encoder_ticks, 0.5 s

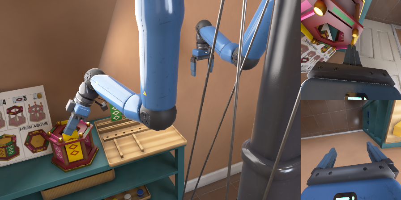R joints 6 21 88 0 -108 -6, 554 -264 1018, 0 0 -100, 0 100 0, 94. L joints 17 -4 104 -33 -87 68, 400 443 970, 2 57 -82, -100 5 0, 2. Torso joints 838. Base. Camera -410 458 1450, 82 -36 -44, -42 -91 -5
2114,2284,3046,2048,814,1982,94,2247,2000,3227,1675,1063,2823,2,838,0,0,2048

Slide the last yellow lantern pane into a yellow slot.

2114,2284,3046,2048,814,1982,94,2247,2000,3189,1673,1095,2843,14,838,0,0,2048
